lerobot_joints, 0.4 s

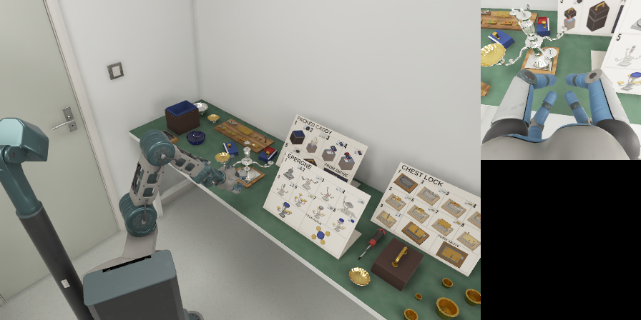R joints 17 64 17 131 -18 -16 117, 391 -508 951, 40 -67 -63, -82 3 -57, 30, tips 0 -25 158, 25 0 157, 0 24 158, -24 0 157. Torso joints 582. Base. Camera -720 -69 2001, 73 -30 -62, -37 -93 0
{"j1.pos": 17.0, "j2.pos": 64.2, "j3.pos": 16.9, "j4.pos": 130.7, "j5.pos": -18.0, "j6.pos": -15.9, "j7.pos": 117.1, "grip.pos": 19, "thumb_x.pos": 0.0, "thumb_y.pos": -24.5, "thumb_z.pos": 157.5, "index_x.pos": 25.0, "index_y.pos": 0.0, "index_z.pos": 157.0, "middle_x.pos": 0.0, "middle_y.pos": 24.4, "middle_z.pos": 157.6, "ring_x.pos": -24.4, "ring_y.pos": 0.0, "ring_z.pos": 157.1, "t1.pos": 581.8, "forward.pos": 0.0, "left.pos": 0.0, "turn_left.pos": 0.0}

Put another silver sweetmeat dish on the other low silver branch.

{"j1.pos": 25.7, "j2.pos": 69.5, "j3.pos": 17.6, "j4.pos": 131.1, "j5.pos": -20.7, "j6.pos": -13.6, "j7.pos": 112.8, "grip.pos": 19, "thumb_x.pos": 0.0, "thumb_y.pos": -25.0, "thumb_z.pos": 157.7, "index_x.pos": 25.5, "index_y.pos": 0.0, "index_z.pos": 157.2, "middle_x.pos": 0.0, "middle_y.pos": 24.3, "middle_z.pos": 157.6, "ring_x.pos": -24.3, "ring_y.pos": 0.0, "ring_z.pos": 157.2, "t1.pos": 581.8, "forward.pos": -0.3, "left.pos": 0.0, "turn_left.pos": 0.0}
